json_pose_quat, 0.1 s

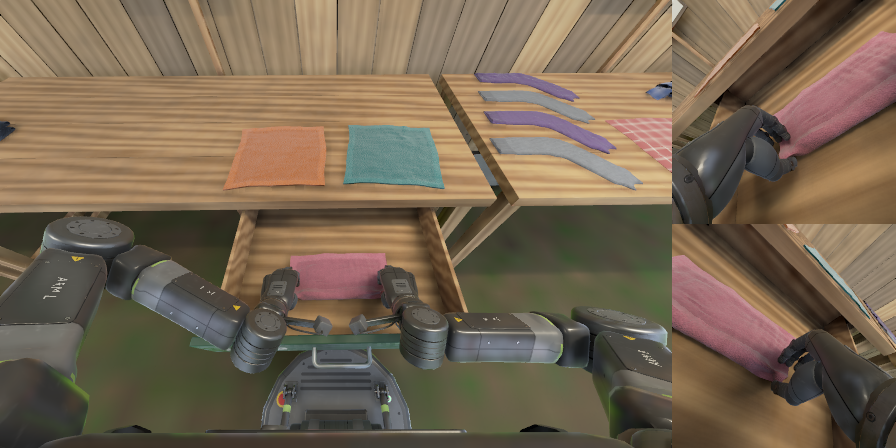R 329 -124 685, 14 0 -99, 99 1 14, 32, tips 15 25 125, 21 69 126, 4 73 126, -13 71 122, -28 74 110. L 326 108 684, 14 0 -99, -99 -1 -14, 31, tips 15 -24 125, 21 -68 126, 4 -73 126, -14 -73 122, -29 -73 111. Base. Head 0 47. Camera 144 0 1263, 56 0 -83, 0 -100 0
{"right": {"position": [0.329, -0.124, 0.685], "rotation": [0.052, 0.700, 0.710, 0.048], "gripper": 0.032, "thumb": [0.015, 0.025, 0.125], "index": [0.021, 0.069, 0.126], "middle": [0.004, 0.073, 0.126], "ring": [-0.013, 0.071, 0.122], "little": [-0.028, 0.074, 0.110]}, "left": {"position": [0.326, 0.108, 0.684], "rotation": [0.049, -0.709, 0.702, -0.052], "gripper": 0.031, "thumb": [0.015, -0.024, 0.125], "index": [0.021, -0.068, 0.126], "middle": [0.004, -0.073, 0.126], "ring": [-0.014, -0.073, 0.122], "little": [-0.029, -0.073, 0.111]}, "base": [0.000, 0.000, 0.000], "head": [-0.001, 0.822]}

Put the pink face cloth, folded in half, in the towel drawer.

{"right": {"position": [0.328, -0.125, 0.685], "rotation": [0.044, 0.702, 0.710, 0.043], "gripper": 0.048, "thumb": [0.015, 0.016, 0.125], "index": [0.021, 0.078, 0.125], "middle": [0.004, 0.078, 0.125], "ring": [-0.012, 0.077, 0.122], "little": [-0.027, 0.080, 0.110]}, "left": {"position": [0.325, 0.108, 0.686], "rotation": [0.042, -0.709, 0.702, -0.044], "gripper": 0.048, "thumb": [0.015, -0.015, 0.124], "index": [0.021, -0.078, 0.125], "middle": [0.004, -0.078, 0.125], "ring": [-0.013, -0.077, 0.121], "little": [-0.028, -0.079, 0.110]}, "head": [0.001, 0.821]}
